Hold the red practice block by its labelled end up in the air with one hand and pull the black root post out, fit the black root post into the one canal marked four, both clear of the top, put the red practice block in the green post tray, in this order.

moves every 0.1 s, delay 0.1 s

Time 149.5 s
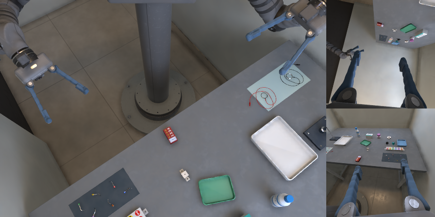C566 R430678331562548438434490426124e357678441 L573653359428550453556502417124e613692431

hold
R503501499 L495504497502500500500
R507502497 L488510492506499500500
R513504494500499500500 L477520484513497501500
R519505491501499501500 L466528477521495501497
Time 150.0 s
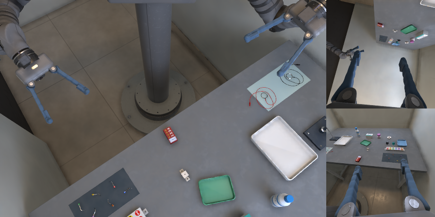C566 R431679330562548438434490426124e357678441 L571654358428552454556505417124e613692430

R525507488501498501500 L457536471529493501500e496495466
R530509486501498501500 L451541467537490500486e496491454
R535511484502497501500 L449543466542488499500e496486446
R540513482502497501500 L450543467544485496487e500477444
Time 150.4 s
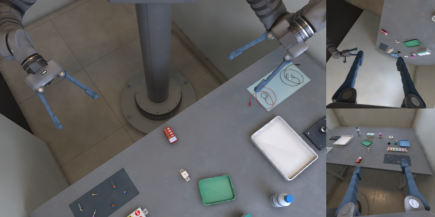C566 R439681327563549440435490425124e359680434 L558665349430563467561530427107e612691422

R544513481502496502500 L452542468544483494500e500472442
R546514480503496502485 L454540470544481491487e498467441
R546514479503496502500 L456539470543479489500e493464439
R547514479503495502474 L457538471542478487486e487462438
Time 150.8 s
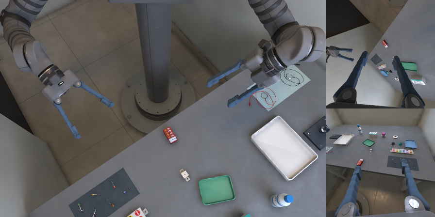C566 R454686320564553444439492421124e367685418 L541679338440580493576554464081e611680399

R545513480503495502500 L458539471540477484500e477464438
R543513481503495503466 L457540472539477482485e468465437
R540512482503495502500 L457543471537476479500e457468438
R537511484502496502475 L455547472536476477500e448468440
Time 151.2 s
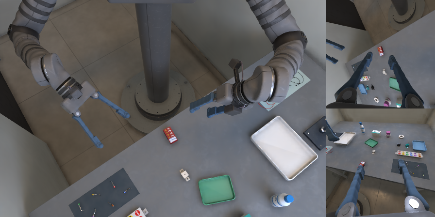C566 R467690313566556450443493418090e376687406 L528691330454587517589546505052e603670380

R532510486502496502500 L456551473532476476500e441471445
R529509488502497502495 L458554476529478475500e436475452
R524507489502497501500 L465555482523481477500e438485463
R522506490501498501500 L474552489517485481497
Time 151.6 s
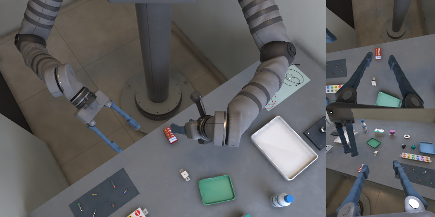C566 R476693309567558453446494416078e383688398 L515707322470587538592515537052e584662364

R517505492501498501500 L483545496511489486500
R514504494 L490537500
R510503496 L494526502
R506502498500499500497
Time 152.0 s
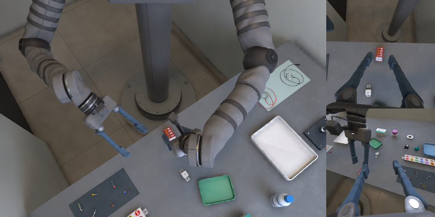C566 R481694307567559455448494415078e386688395 L510719322477586545589501546049e574662361

hold
hold
L500501500500500500500
hold
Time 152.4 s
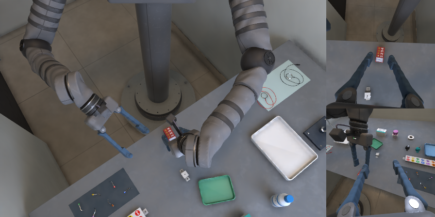C566 R482694307567559455448494414076e387688394 L510721322477587544589500546049e573664361

hold
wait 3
L499505500500500500492
L499510501
L499516502
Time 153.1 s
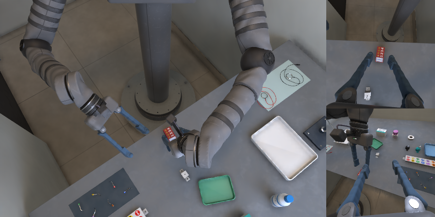C566 R482694307567559455448494414075e387688394 L510722322477587544589500546049e573664361

L499519502
L499519501
L499518501
L500514500
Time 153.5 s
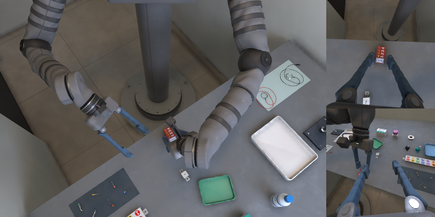C566 R482694307567559455448494414075e387688394 L510727322477586545589500546041e572666362

L500511501
hold
hold
hold
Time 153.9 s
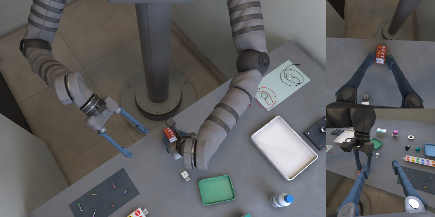C566 R482694307567559455448494414075e387688394 L510731323477587544589500546041e571668363

L500500499500500500460
hold
hold
L500500500
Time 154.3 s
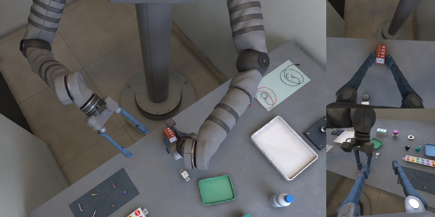C566 R482694307567559455448494414075e387688394 L510731322477587544589500546029e571668363

hold
hold
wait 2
L500491500
L500482500
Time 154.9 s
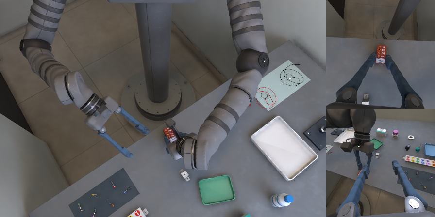C566 R482694307567559455448494414075e387688394 L510731323477587545589500546028e571668363

L502473499500496500500
R502500499501500500492 L505471499500490500500
R510502495501499501500 L512471498500481500500e526505511
R522505489502498501474 L517473496501474500500
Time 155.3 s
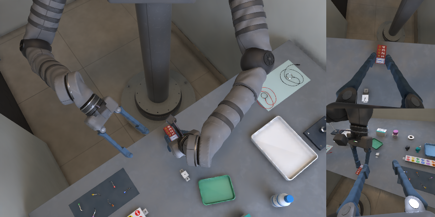C566 R482694306567559456449494414075e387688394 L510723322475587543586500551028e574666363

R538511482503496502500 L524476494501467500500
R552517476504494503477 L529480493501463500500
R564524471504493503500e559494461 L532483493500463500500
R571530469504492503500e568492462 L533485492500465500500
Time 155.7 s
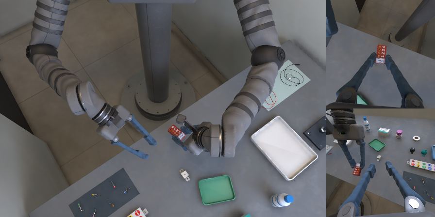C566 R493698301568562461453496412026e395687387 L517716321462587532564500577028e584670369

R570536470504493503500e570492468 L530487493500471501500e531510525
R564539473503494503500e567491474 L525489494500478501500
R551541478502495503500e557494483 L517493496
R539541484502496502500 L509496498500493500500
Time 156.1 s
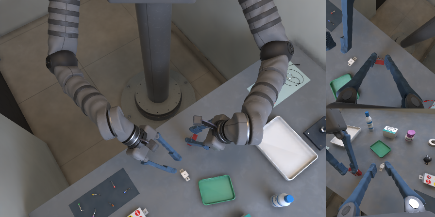C566 R514708291569566469460499408026e415684376 L526712318454587519538500592000e594674377

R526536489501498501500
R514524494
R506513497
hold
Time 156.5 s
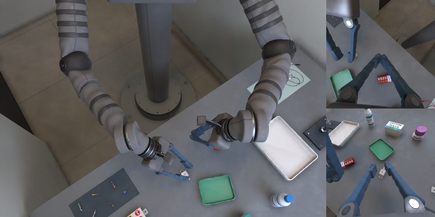C566 R522718288569567472463500407026e427683373 L528711318453587517535500594000e596674378

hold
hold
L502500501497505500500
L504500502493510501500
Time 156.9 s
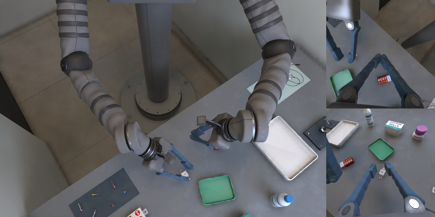C566 R522719288569567472462500407026e428684373 L528712318453587517535500594000e596674378

R500500500 L507501502487518501500
L509501503482525501500
R500501500 L511501503478532501500
L511501504476537500500
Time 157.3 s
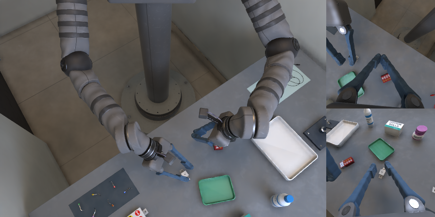C566 R522719288569567472462500407026e428684373 L530712319456589513555515582000e600673380

L511501504475540500500
R501501500 L510501504475541499506
L510501503475542498500e516490507
L510501503475543498509e515491507
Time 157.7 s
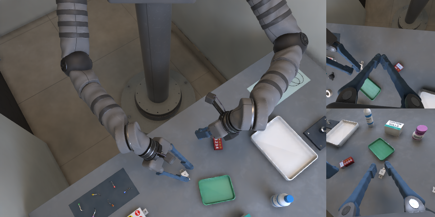C566 R522719288569567472462500407026e428684373 L533712320460591508581531551000e605670382

R500501500 L509502503476543497500
L510502503477543496511
R500501500 L509502503477543495500
L509501502478544494504
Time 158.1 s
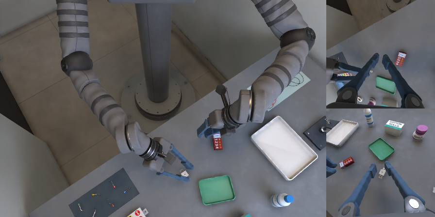C566 R522720288569567472462500407026e428684373 L536713321465594501594535501011e609667384

R500501500 L508501502479544493500
L508501502480544492505
R500501499 L508501502480544492500
L509501502481545491504
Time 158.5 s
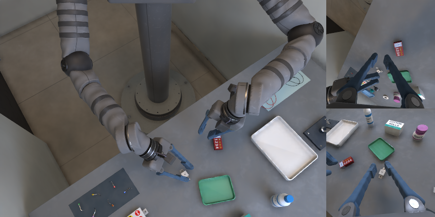C566 R522720288569567472462500407026e428684373 L538713321471596494585523452020e614662385

L508501502481545490500
R500501500 L508501502482545489504
L508502503483545489500
L509502503484545488504e509489504
